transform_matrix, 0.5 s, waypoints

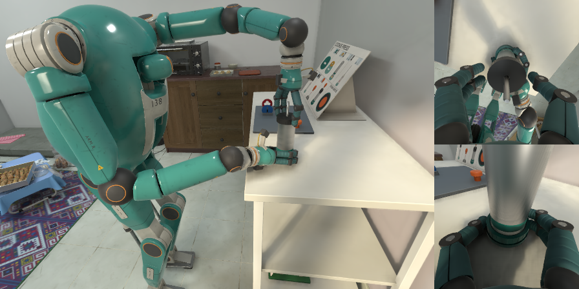R 544 11 796, 68 67 -28, 72 -68 11, 63, tips 0 -40 145, 12 36 146, -12 42 146. L 547 10 927, 1 -1 -100, 35 -94 2, 74, tips 0 46 145, 12 -45 147, -12 -45 146. Base. Camera 459 -687 1205, -18 86 -47, 98 16 -7
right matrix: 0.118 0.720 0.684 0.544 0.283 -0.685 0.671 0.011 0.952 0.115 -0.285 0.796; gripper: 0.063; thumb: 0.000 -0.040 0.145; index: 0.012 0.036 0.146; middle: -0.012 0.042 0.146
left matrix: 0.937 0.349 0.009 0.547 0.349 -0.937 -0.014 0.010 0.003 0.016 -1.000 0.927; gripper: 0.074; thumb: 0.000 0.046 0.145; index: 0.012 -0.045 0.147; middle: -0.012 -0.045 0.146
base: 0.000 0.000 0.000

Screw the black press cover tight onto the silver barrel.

right matrix: 0.118 0.720 0.684 0.544 0.284 -0.685 0.671 0.011 0.952 0.115 -0.285 0.796; gripper: 0.048; thumb: 0.000 -0.036 0.145; middle: -0.012 0.036 0.146
left matrix: 0.938 0.347 0.008 0.547 0.347 -0.938 -0.014 0.008 0.003 0.016 -1.000 0.928; gripper: 0.053; thumb: 0.000 0.035 0.145; index: 0.012 -0.035 0.146; middle: -0.012 -0.037 0.146
